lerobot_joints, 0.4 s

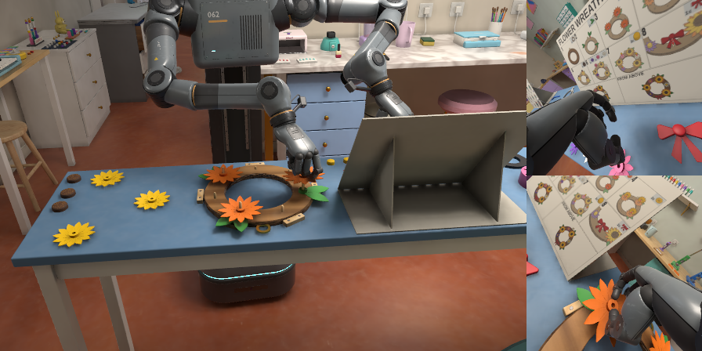R joints 54 15 -58 81 27 -67 46, 631 102 66, 1 0 -100, 91 41 1, 7, tips 17 29 108, 25 60 109, 6 45 63, -14 43 57. L joints 22 90 -46 125 36 -68 94, 524 378 87, 0 0 -100, -82 -58 0, 12, tips 17 -26 107, 26 -66 109, 6 -43 75, -13 -41 67. Torso joints 611. Base. Camera 1541 -133 603, -86 13 -49, 16 99 -2
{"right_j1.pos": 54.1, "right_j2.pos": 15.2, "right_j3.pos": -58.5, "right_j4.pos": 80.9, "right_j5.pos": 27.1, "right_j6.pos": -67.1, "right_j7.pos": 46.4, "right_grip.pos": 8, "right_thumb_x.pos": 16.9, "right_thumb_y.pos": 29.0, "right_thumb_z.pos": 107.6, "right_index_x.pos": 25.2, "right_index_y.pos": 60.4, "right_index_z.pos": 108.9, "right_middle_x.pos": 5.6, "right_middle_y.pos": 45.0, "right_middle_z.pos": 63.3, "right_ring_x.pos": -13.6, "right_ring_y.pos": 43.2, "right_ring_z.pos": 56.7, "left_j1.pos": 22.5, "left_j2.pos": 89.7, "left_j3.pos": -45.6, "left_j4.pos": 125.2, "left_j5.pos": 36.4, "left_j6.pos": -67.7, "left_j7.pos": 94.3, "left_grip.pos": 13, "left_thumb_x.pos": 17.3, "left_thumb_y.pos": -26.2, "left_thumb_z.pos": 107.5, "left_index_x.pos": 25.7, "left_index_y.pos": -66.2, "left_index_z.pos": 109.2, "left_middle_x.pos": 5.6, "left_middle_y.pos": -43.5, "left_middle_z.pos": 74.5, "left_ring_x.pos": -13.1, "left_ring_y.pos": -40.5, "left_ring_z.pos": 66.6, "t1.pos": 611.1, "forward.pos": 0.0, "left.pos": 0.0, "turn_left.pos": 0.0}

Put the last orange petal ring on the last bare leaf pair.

{"right_j1.pos": 54.7, "right_j2.pos": 15.3, "right_j3.pos": -58.3, "right_j4.pos": 80.1, "right_j5.pos": 29.4, "right_j6.pos": -66.6, "right_j7.pos": 43.8, "right_grip.pos": 0, "right_thumb_x.pos": 18.3, "right_thumb_y.pos": 36.7, "right_thumb_z.pos": 104.5, "right_index_x.pos": 24.2, "right_index_y.pos": 52.8, "right_index_z.pos": 104.5, "right_middle_x.pos": 5.6, "right_middle_y.pos": 45.1, "right_middle_z.pos": 63.2, "right_ring_x.pos": -13.5, "right_ring_y.pos": 42.8, "right_ring_z.pos": 56.7, "left_j1.pos": 22.5, "left_j2.pos": 89.6, "left_j3.pos": -45.6, "left_j4.pos": 125.2, "left_j5.pos": 36.4, "left_j6.pos": -67.7, "left_j7.pos": 94.3, "left_grip.pos": 13, "left_thumb_x.pos": 17.1, "left_thumb_y.pos": -26.4, "left_thumb_z.pos": 106.8, "left_index_x.pos": 25.8, "left_index_y.pos": -66.3, "left_index_z.pos": 109.3, "left_middle_x.pos": 5.6, "left_middle_y.pos": -43.7, "left_middle_z.pos": 73.7, "left_ring_x.pos": -13.2, "left_ring_y.pos": -40.5, "left_ring_z.pos": 66.7, "t1.pos": 611.1, "forward.pos": 0.0, "left.pos": 0.0, "turn_left.pos": 0.0}
